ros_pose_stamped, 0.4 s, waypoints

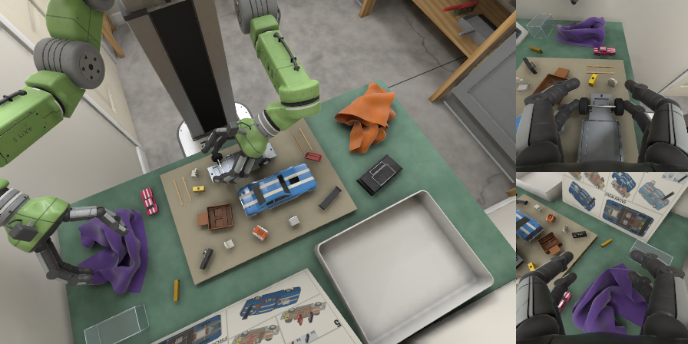R 559 -319 148, 60 43 -67, 58 -81 0, 83, tips 18 -49 147, 18 50 147, -18 50 147, -18 -50 147. L 450 -54 81, 0 -84 -55, -100 0 0, 65, tips 18 40 146, 18 -40 147, -18 -42 147, -18 41 147. Base. Camera 709 -37 643, -33 11 -94, 40 91 -3
right_pose: {position: {x: 0.5587, y: -0.3192, z: 0.1478}, orientation: {x: -0.870, y: -0.279, z: -0.387, w: 0.123}}
right_gripper: {position: 0.0830}
right_thumb: {thumb_x: 0.0184, thumb_y: -0.0493, thumb_z: 0.1470}
right_index: {index_x: 0.0184, index_y: 0.0497, index_z: 0.1468}
right_middle: {middle_x: -0.0184, middle_y: 0.0497, middle_z: 0.1468}
right_ring: {ring_x: -0.0184, ring_y: -0.0496, ring_z: 0.1468}
left_pose: {position: {x: 0.4502, y: -0.0538, z: 0.0809}, orientation: {x: 0.624, y: -0.621, z: 0.335, w: 0.336}}
left_gripper: {position: 0.0645}
left_thumb: {thumb_x: 0.0184, thumb_y: 0.0404, thumb_z: 0.1464}
left_index: {index_x: 0.0184, index_y: -0.0402, index_z: 0.1466}
left_middle: {middle_x: -0.0184, middle_y: -0.0416, middle_z: 0.1466}
left_ring: {ring_x: -0.0184, ring_y: 0.0411, ring_z: 0.1468}
base: {forward: 0.0000, left: 0.0000, turn_left: 0.000}

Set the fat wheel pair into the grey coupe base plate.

right_pose: {position: {x: 0.5589, y: -0.3187, z: 0.1479}, orientation: {x: -0.870, y: -0.275, z: -0.390, w: 0.121}}
right_gripper: {position: 0.0829}
right_thumb: {thumb_x: 0.0184, thumb_y: -0.0495, thumb_z: 0.1470}
right_index: {index_x: 0.0184, index_y: 0.0496, index_z: 0.1467}
right_middle: {middle_x: -0.0184, middle_y: 0.0496, middle_z: 0.1467}
right_ring: {ring_x: -0.0184, ring_y: -0.0496, ring_z: 0.1467}
left_pose: {position: {x: 0.4504, y: -0.0535, z: 0.0649}, orientation: {x: 0.622, y: -0.625, z: 0.333, w: 0.334}}
left_gripper: {position: 0.0647}
left_thumb: {thumb_x: 0.0184, thumb_y: 0.0405, thumb_z: 0.1464}
left_index: {index_x: 0.0184, index_y: -0.0404, index_z: 0.1468}
left_middle: {middle_x: -0.0184, middle_y: -0.0306, middle_z: 0.1456}
left_ring: {ring_x: -0.0184, ring_y: 0.0316, ring_z: 0.1453}
base: {forward: 0.0000, left: 0.0003, turn_left: 0.000}
